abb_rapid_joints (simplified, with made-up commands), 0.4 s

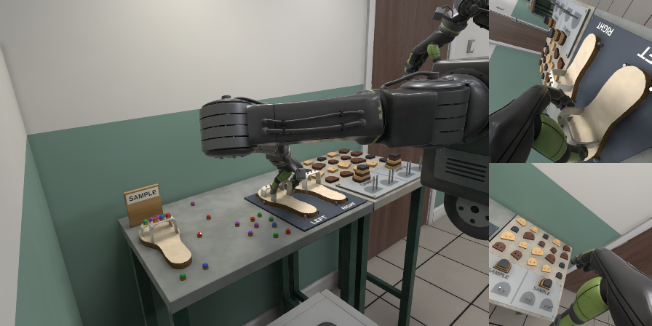R joints 120 68 -78 121 -89 96 -127, 395 -271 350, 0 0 -100, 100 0 0, 96, tips 15 -12 123, 21 106 124, 4 106 125, -13 107 122, -28 104 102. L joints 91 66 -110 115 75 -27 -36, 482 215 56, 49 10 -87, -18 98 1, 63, tips 15 -6 125, 23 -85 125, 6 -84 125, -10 -43 55, -22 -42 50. Torso joints 381. Camera -267 688 424, 86 -40 -30, -44 -90 -7
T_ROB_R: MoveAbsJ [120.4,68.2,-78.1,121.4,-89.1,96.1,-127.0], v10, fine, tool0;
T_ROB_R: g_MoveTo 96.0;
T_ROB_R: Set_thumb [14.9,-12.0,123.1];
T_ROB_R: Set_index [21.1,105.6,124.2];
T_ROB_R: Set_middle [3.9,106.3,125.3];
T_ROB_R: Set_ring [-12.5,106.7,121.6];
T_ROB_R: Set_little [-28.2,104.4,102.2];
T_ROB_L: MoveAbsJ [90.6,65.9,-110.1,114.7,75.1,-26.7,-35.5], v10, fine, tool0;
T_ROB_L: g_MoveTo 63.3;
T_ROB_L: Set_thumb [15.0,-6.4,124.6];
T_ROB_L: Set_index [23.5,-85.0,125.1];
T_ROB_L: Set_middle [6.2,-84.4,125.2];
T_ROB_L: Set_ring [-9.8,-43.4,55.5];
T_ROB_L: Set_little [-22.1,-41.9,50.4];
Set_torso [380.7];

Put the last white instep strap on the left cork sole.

T_ROB_R: MoveAbsJ [120.5,68.2,-78.0,121.5,-89.1,96.2,-127.0], v10, fine, tool0;
T_ROB_L: MoveAbsJ [91.6,62.8,-109.5,108.2,93.4,-31.5,-47.2], v80, fine, tool0;
T_ROB_L: g_MoveTo 48.8;
T_ROB_L: Set_thumb [16.4,-26.5,123.5];
T_ROB_L: Set_index [22.7,-74.9,124.5];
T_ROB_L: Set_middle [6.1,-75.2,123.3];
T_ROB_L: Set_ring [-9.8,-43.6,55.3];
T_ROB_L: Set_little [-21.8,-41.9,50.3];
